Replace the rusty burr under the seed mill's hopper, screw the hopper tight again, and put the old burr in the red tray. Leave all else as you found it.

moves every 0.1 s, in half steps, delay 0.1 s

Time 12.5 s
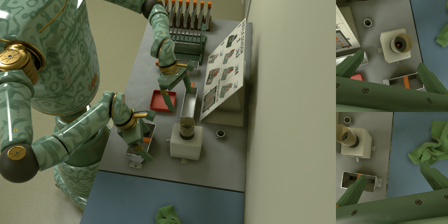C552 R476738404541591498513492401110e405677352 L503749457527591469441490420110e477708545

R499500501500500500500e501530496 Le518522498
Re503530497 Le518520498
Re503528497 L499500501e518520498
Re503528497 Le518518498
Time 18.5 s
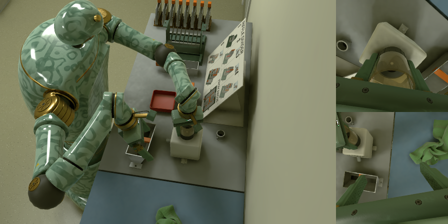C552 R476739404541591498513492401110e412709349 L509780442499600499401499483057e489739510

L500498500501498496493
L500498500501498496504
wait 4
L500498500500472497500
L500498500498442496500
L500498500498412496500
L499500499498394496500
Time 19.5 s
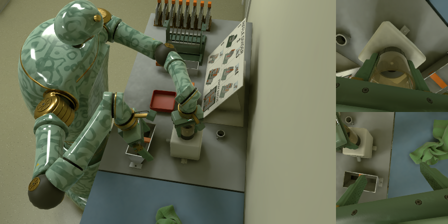C552 R476739404541591498513492401110e412709349 L509780442499600500406499465057e489738510

L499500499497384494500
L499500499496384496500
L499500499497384497500
L497500500497384497500
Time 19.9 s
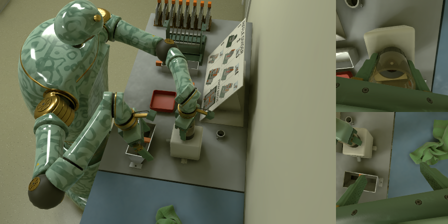C552 R476739404541591498513492401110e412709349 L509780442500600500459500409057e491733512

L497500497497384497500
L497500497496384499500
L497500497494384497500
L497500497494384497500
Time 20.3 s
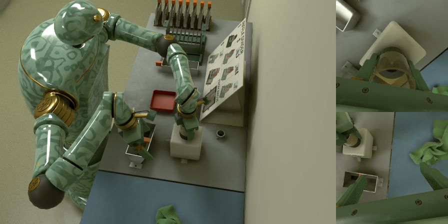C552 R476739404541591498513492401110e412709349 L509780443500600501540501408057e491728512

L497500497494384497500
L498500496493384496500
L498500496493384496500
L498500496493384493500
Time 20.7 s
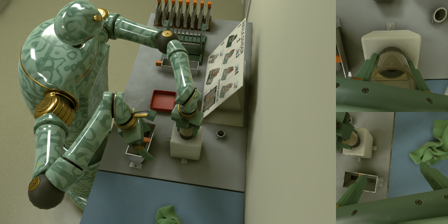C552 R476739404541591498513492401110e412709349 L509779443499600502595502468057e491722512

L498500496494384494500
L500500497496384493500e497464503
L500500497496384493500
L500498497496384493500
